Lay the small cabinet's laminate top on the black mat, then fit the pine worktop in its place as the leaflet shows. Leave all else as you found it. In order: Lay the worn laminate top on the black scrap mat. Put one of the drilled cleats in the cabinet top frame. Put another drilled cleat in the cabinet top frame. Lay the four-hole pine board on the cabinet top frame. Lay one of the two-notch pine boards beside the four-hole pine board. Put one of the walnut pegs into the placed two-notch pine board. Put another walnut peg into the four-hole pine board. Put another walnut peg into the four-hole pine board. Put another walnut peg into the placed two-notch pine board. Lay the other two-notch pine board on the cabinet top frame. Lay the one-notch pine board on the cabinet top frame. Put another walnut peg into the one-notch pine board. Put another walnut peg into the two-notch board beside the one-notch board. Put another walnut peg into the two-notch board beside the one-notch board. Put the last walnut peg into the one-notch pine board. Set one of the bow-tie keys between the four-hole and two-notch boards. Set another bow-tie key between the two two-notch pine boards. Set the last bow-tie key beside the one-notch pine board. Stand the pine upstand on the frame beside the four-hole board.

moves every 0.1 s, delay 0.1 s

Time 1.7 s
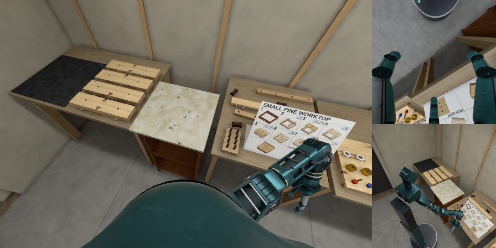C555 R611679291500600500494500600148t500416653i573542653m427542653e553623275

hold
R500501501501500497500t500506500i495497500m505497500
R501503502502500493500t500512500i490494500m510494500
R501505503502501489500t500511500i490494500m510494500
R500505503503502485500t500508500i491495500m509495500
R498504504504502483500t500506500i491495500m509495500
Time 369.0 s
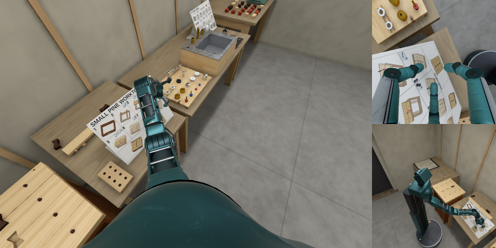C555 R463659397510598518504518402050t500466653i529517652m471517653e479616307

B567498470
B565498472
B561498472
B556498473
B552498477
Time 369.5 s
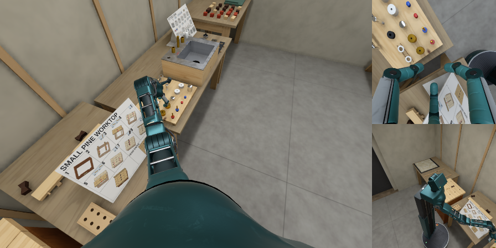C555 R463659397510598518504518402050t500466653i529517652m471517653e479616307

B546498480
B540499483
R499499498 B534499486
B527499488
B520499491
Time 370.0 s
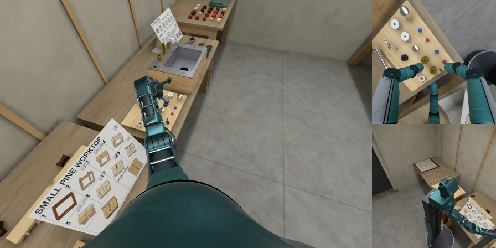C555 R463659397509598518504518402050t500466653i529517652m471517653e479616307

B513499496
hold
hold
hold
hold
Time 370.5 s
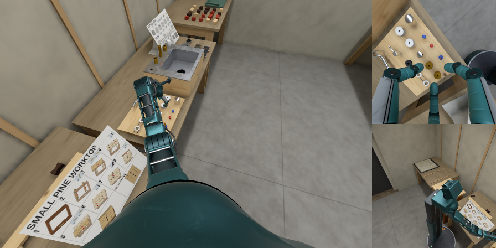C555 R463659397509598518504518402050t500466653i529517652m471517653e479616307

hold
hold
hold
hold
hold
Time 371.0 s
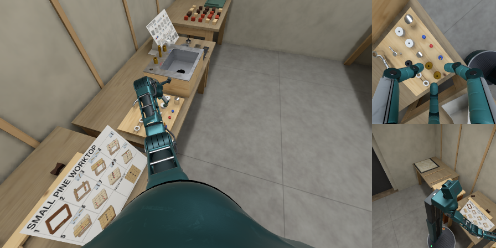C555 R463659397509598518504518402050t500466653i529517652m471517653e478616307

B500500501
B501500506
B502500512
B503500520
B504500526
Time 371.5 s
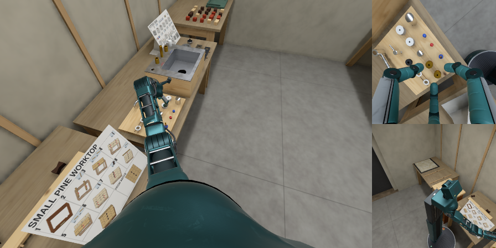C555 R463659397509598518504518402050t500466653i529517652m471517653e478616308

R498500500 B506500533
B507500539
R499500500 B507500545
B508500550
B510500555
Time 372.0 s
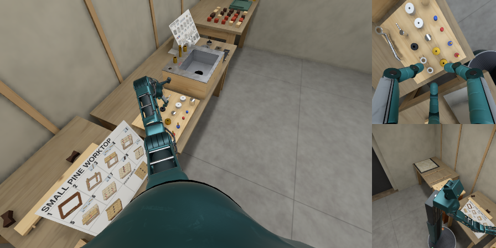C555 R463659397509598518504518402050t500466653i529517652m471517653e478616307

B511501561
R499500500 B511501566
B512501570
B512501574
B513501578
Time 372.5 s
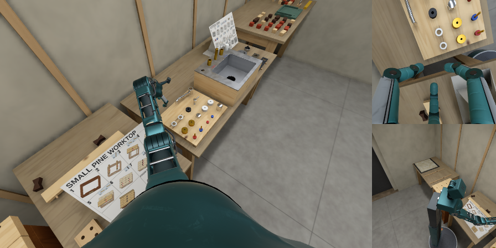C555 R462659397509598518504518402050t500466653i529517652m471517653e478616307

B514501580
R499500500 B514501583
B514501586
B515501586
B515501587
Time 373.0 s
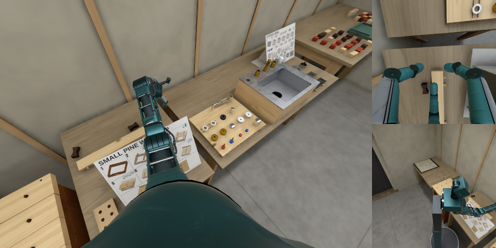C555 R462659397509598518504518402050t500466653i529517652m471517653e478616307

B515501588
B515501587
B515501586
B514501586
B514501584
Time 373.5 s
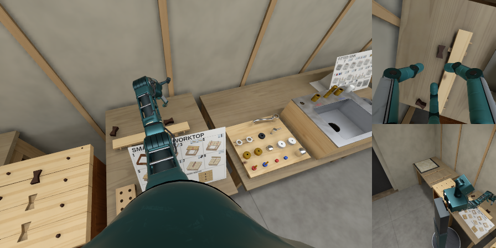C555 R462659397510598518504518402050t500466653i529517652m471517653e478616307

B514501581
B513501577
B512501575
B512501571
B512501566
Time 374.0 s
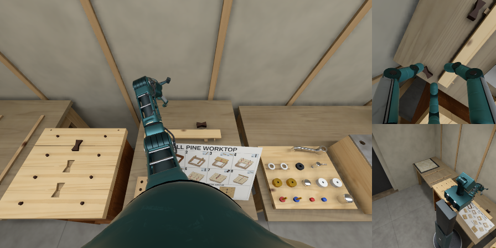C555 R462659397510598518504518402050t500466653i529517652m471517653e478616307

R501500500 B511501560
B510501555
B508501550
B507501544
R501499499 B507501538
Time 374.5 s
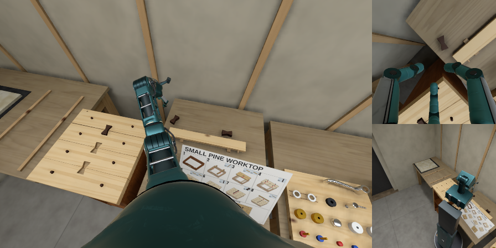C555 R462659397510598518504518402050t500466653i529517652m471517653e478616307

B506501532
B505501525
B503501518
R501500500 B502501512
R502499500 B501501506
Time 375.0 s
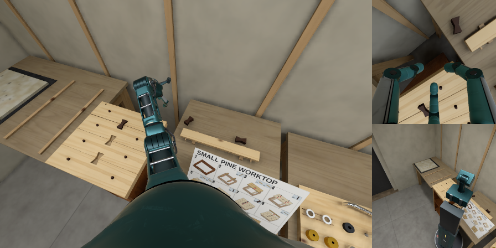C555 R463659397510598518504518402050t500466653i529517652m471517653e478616307

hold
hold
hold
hold
hold
R510506502500502500500 B500500500
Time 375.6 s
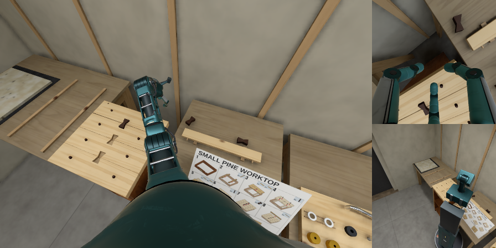C555 R463659397509598518504518402050t500466653i529517652m471517653e479616308

R521513504499504499500
R532521505498507498500
R539525507498508498500
R542527507499509499500
R543527506499509499500
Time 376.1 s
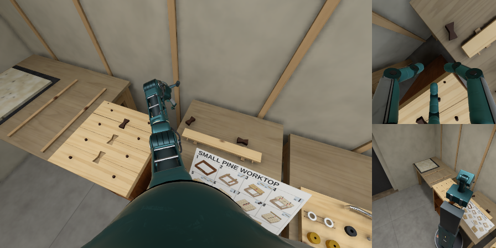C555 R476667400513598515496515401050t500466653i529517652m471517653e483615310

R543527505500508499500
R542526504501507499500
R537527502501506500500
R531525501502505501500
R521520500503503501500
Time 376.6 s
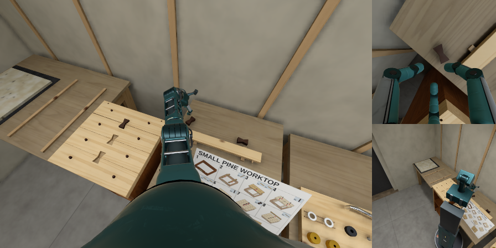C555 R498682402516598512482515403050t500466653i529517652m471517653e492610315

R510514499503501501500
R504509498
R501505498501500501500
R500502500
hold
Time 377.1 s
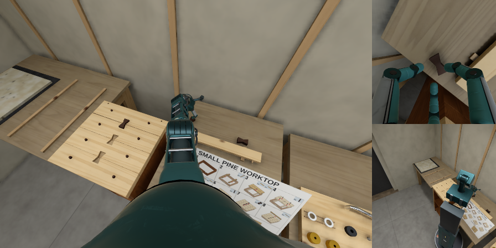C555 R505689402514598515479518404050t500466653i529517652m471517653e496610316

hold
hold
R500498501
R501497502
R501497502
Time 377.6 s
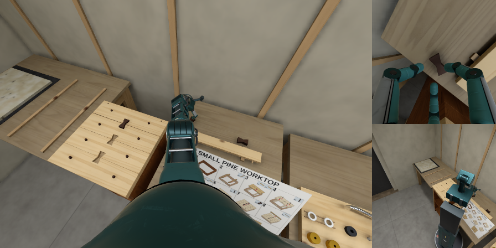C555 R505689402514598515478518404050t500466653i529517652m471517653e496609316

R501498502500499500500
hold
hold
hold
R500502500e500500501
R500508500e500506501
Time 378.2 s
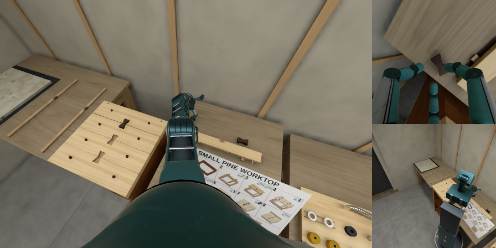C555 R505688403514598516479518404050t500466653i529517652m471517653e496607317

R500517500e500510503
R500524500e500513504
R500525501e500518503
R500523501e500522500
R500516501e500529496
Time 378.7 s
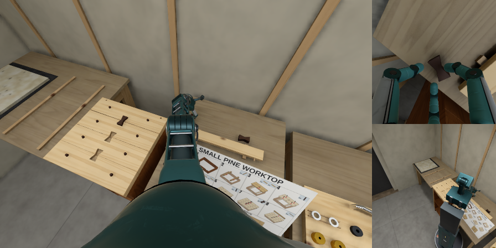C555 R505689402514598516479518404050t500466653i529517652m471517653e496605318

R500508500e500521496
Re499507499
hold
hold
hold
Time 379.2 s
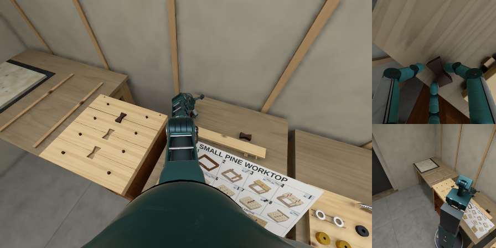C555 R505688403514598516479518404050t500466653i529517652m471517653e496607317

Rt500502500i499499500m502499500
Rt500506500i496498500m505497500
hold
Rt500506500i496498500m505497500
Rt500506500i496498500m505497500
Rt500506500i496498500m505497500
